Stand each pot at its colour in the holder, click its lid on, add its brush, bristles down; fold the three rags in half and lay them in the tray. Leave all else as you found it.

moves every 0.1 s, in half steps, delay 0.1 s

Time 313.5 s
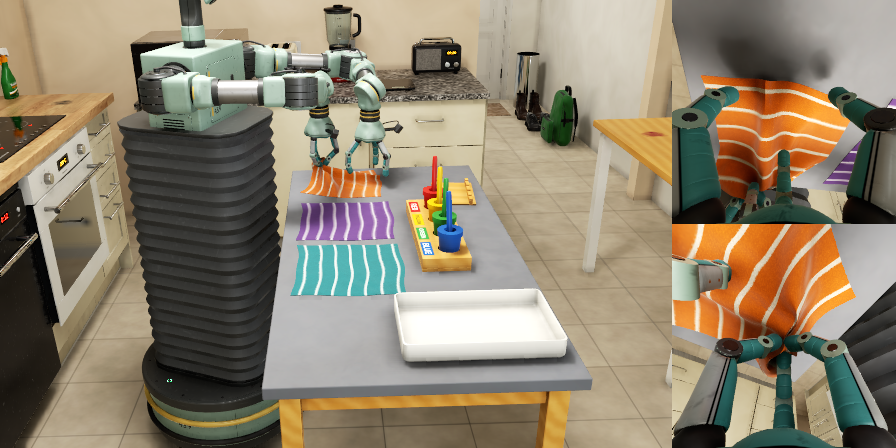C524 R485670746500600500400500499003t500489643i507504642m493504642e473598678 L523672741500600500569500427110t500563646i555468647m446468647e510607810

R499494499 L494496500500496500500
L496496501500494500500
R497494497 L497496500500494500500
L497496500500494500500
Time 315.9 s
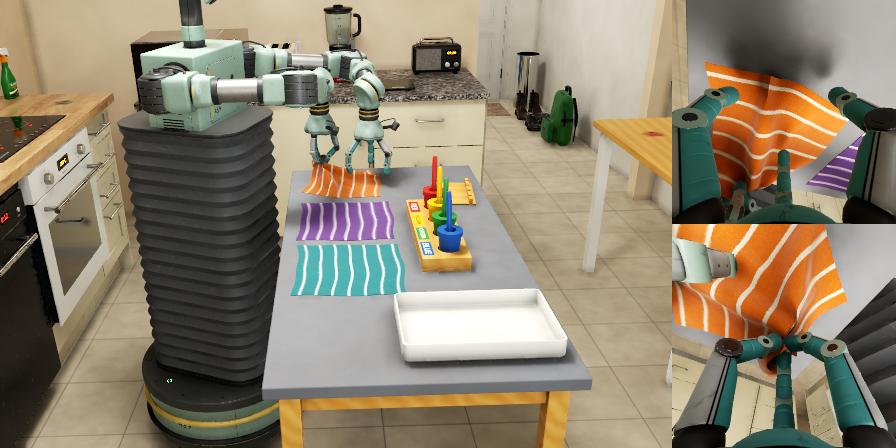C524 R485667745500600500400500499003t500489643i507504642m493504642e473596677 L522672741500600500581500441110t500563646i555468647m446468647e510608810

L497496500499494499500
L497496500500494500500
R497494500 L496496498500494500500
hold
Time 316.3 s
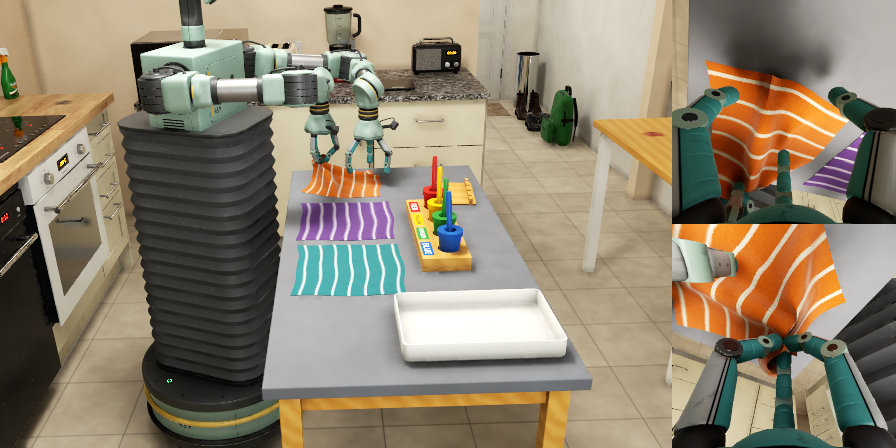C524 R485667745500600500400500499003t500489643i507504642m493504642e473595677 L521671741500600500583500444110t500563646i555468647m446468647e510608810

R497494497 L496498498500496500500
L496498498500496500500
L497496500500494500500
R499494499 L497496500501494499500
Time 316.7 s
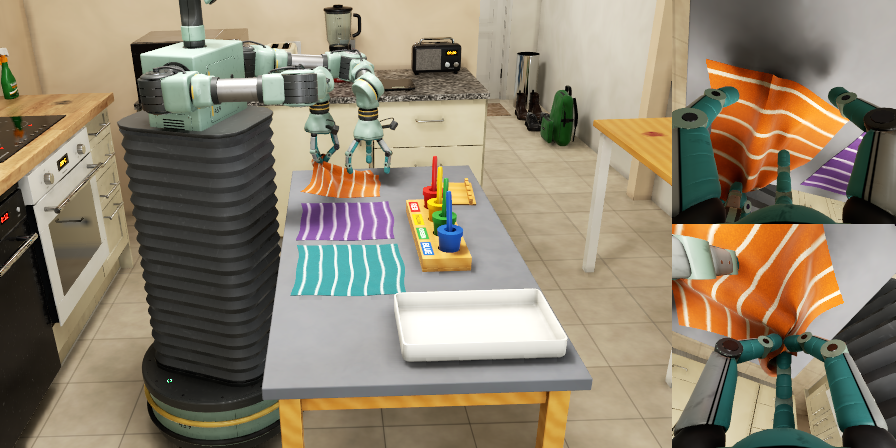C524 R485667745500600500400500499003t500489643i507504642m493504642e473595677 L521671741500600500584500446110t500563646i555468647m446468647e510608810

L497496500501494499500
L496496498500494500500
R496496498 L496496498
R496496498 L496496498500496500500
